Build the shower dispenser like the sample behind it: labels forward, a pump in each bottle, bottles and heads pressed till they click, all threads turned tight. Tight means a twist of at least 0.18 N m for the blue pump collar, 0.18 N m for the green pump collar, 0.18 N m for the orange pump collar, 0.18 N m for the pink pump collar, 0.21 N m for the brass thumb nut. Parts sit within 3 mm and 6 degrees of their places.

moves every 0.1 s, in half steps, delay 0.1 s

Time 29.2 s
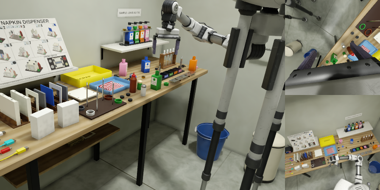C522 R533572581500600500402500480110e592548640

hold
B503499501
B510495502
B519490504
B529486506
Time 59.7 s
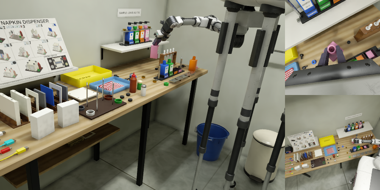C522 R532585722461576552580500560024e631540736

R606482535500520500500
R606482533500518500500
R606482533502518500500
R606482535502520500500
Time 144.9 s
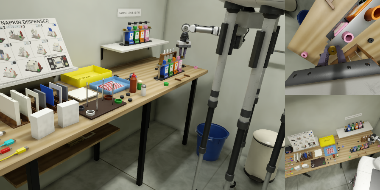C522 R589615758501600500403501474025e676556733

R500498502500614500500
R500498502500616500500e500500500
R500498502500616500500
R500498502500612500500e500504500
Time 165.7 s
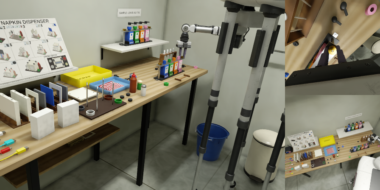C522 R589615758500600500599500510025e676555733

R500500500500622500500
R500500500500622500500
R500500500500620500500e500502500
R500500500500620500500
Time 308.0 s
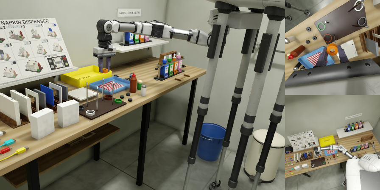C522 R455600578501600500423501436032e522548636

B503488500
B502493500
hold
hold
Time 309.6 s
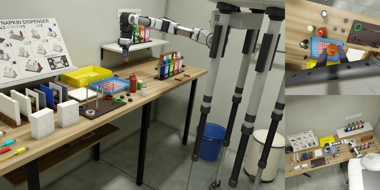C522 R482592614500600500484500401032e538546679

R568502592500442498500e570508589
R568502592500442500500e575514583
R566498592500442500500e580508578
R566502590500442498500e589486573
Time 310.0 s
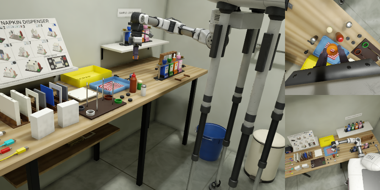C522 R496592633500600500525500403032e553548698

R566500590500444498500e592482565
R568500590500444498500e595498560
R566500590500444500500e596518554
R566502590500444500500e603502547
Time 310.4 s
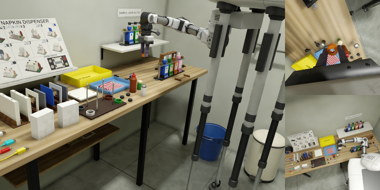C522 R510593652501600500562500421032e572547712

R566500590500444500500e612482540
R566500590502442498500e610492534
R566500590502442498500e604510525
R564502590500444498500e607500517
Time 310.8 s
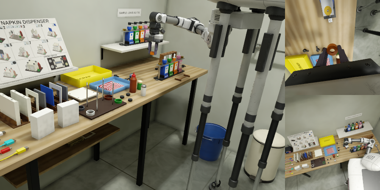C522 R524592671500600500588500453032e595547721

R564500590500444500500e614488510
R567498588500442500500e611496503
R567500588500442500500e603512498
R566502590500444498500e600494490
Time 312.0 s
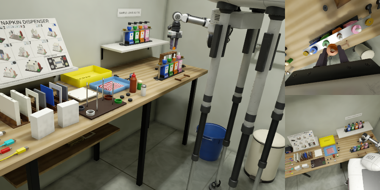C522 R566593727500600500575500567032e653547715

R520520527502482500500
R507516511502492498500
hold
R500500500500500500500
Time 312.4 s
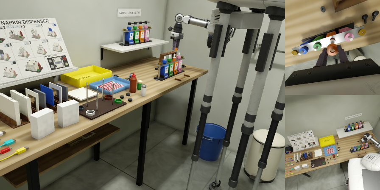C522 R570596732501600501565499576032e657550713

hold
hold
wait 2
R500514500
R500526500
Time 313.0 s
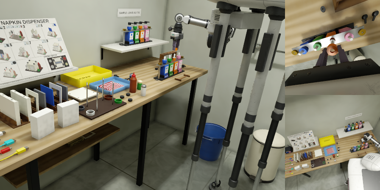C522 R570596732501600501566499575032e657550713

R500538500
R500544500498500502500
R500546500
R500540500500500500500e504512499
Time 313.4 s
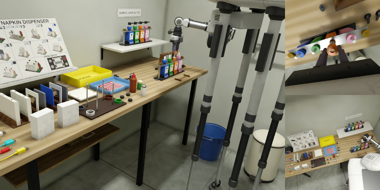C522 R570603732500600500566500575032e658554713

R500530500e500508498
R500518500e504506499
R502510500
R502504498
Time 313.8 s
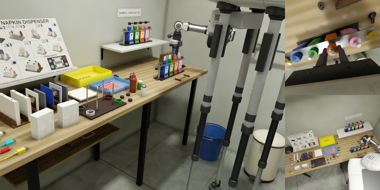C522 R570610732500600500566500575032e658557713

R500502498
R500504500
R500506500
R498506500
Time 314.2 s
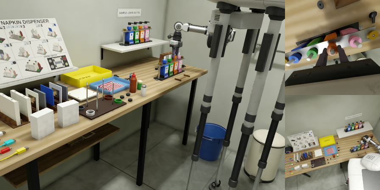C522 R570610732500600500566500575032e658557713

R498504500
R500502500
hold
hold
R498504500
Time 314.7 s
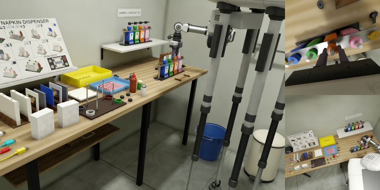C522 R570611732500600500566500575032e658558713

R498506500500504500500
R498504500500528500500
R498504502500558500500
R500506502500588500500e500500500
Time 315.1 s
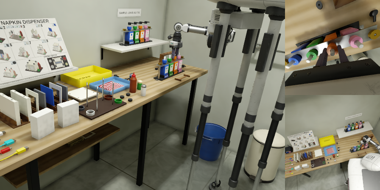C522 R570612732500600500575500566032e658559713

R500506502500610500500
R500506502500618500500
R500506502500620500500e498506500
R500506502500620500500
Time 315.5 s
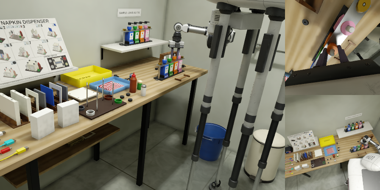C522 R570612732500600500600500506032e658559713

R502506502500620500500e498504500
R502506502500620500500
R504506501500622500500e502504498
R504506501500620500500
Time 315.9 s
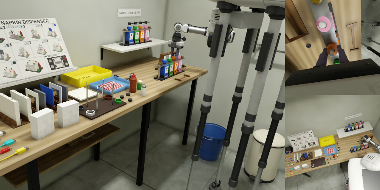C522 R570612732500600500570500428032e658560713

R504506501500620500500e502504498
R504506501498620500500
R504506499498620500500e504500499
R504506499498620498500
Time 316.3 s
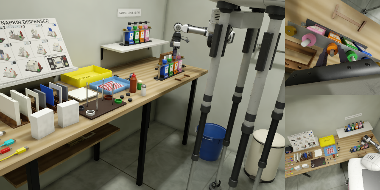C522 R569612732500600500480500402032e658560713

R505506497498620500500
R505506497498620500500
R505506497498620500500e502504498
R505506497498620500500
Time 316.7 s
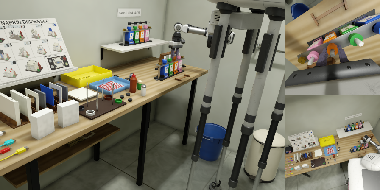C522 R570612733500600501412500452032e658561713

R503506494496620499500
R503506494498620500500e502510498
R503506494498620502500
R501506494498620502500e502504498
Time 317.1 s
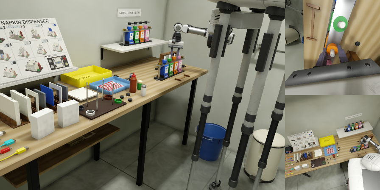C522 R570612733501600501403500525032e658562713

R501506496498616502500
R501506496498600500500
R499504496500578500500
R499504496500546500500
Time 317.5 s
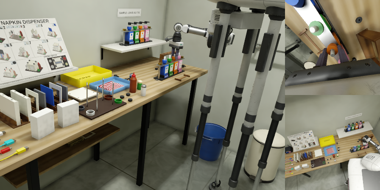C522 R570612732501600500457500590032e658564713

hold
R498504498
hold
R498504498500500500511
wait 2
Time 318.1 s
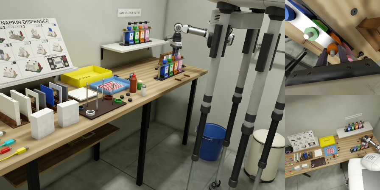C522 R570612732501600500470500595032e658564713

hold
hold
hold
R500500500500496502500
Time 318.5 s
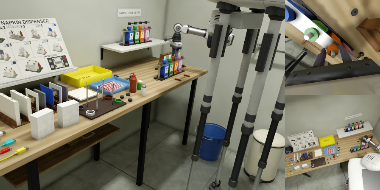C522 R570613732501600500470500595043e657564713

R500500500500472500500e500494500
R500500500500442500500
R500500500500412500500e502490500
R502500500500392500500
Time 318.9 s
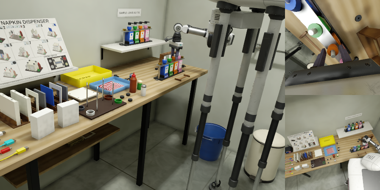C522 R570613732500600500436500577043e658563713

R500500500500382500500e502490500
R500500500500380500500
R500500500500380500500
R500500500500382500500e500496500
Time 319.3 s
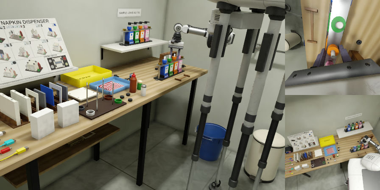C522 R570613732500600500400500502043e658562713

R500500500500382500500
R500500500500380500500e502488500
R500500500500380500500
R500500500500382500500
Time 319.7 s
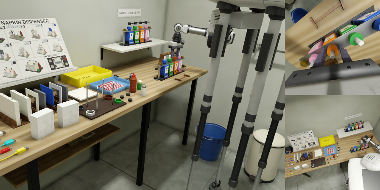C522 R570613732500600500434500425043e658561713

R500500500500382500500e500496500
R500500500500380500500
R500500500500380500500e502490500
R500502500500380500500
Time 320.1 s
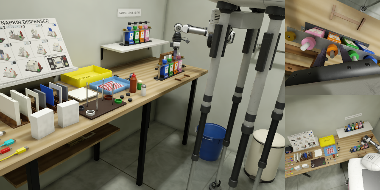C522 R570613732500600500503500400043e658560713

R500500500500382500500
R500498500500384500500e500498500
R500500500502400500500
R500500500502422500500
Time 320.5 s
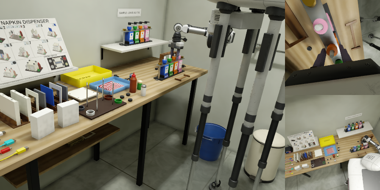C522 R570613732500600500581500442043e658559713

R500502500500456500500e500498500
hold
R500500500500498500500
hold
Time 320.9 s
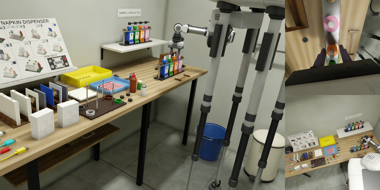C522 R570613732500600500591500459043e658559713

R500500500500500500460
R500500500500500500460
R500500500500500500460
hold
R502500498500500500467
hold
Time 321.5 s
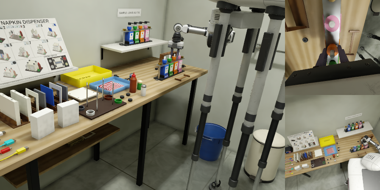C522 R570613732500600500591500459033e658559713

R502500498500506500500
R502500498500530500500
R502500498500558500500e500496500
R502500498500588500500
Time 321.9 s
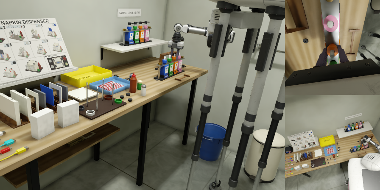C522 R570613732500600500585500447033e658559713

R502500498500608500500
R502500498498618500500e498506500
R502500498498620500500
R502500498500622500500e500498500
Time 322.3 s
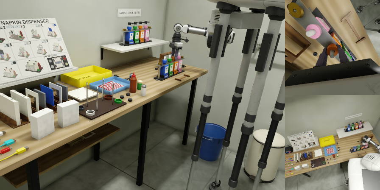C522 R570613732500600500534500406033e658560713

R502500498500622500500
R502500498500620500500
R502500498500620500500e498504500
R502498498500622500500
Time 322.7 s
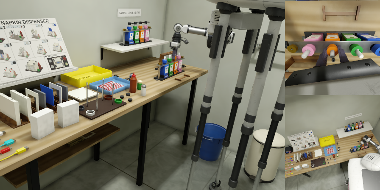C522 R570613732500600500450500413033e658561713

R502498498500622500500e502506498
R502498498500620500500e504502499
R502498498500620500500
R502498498500620500500
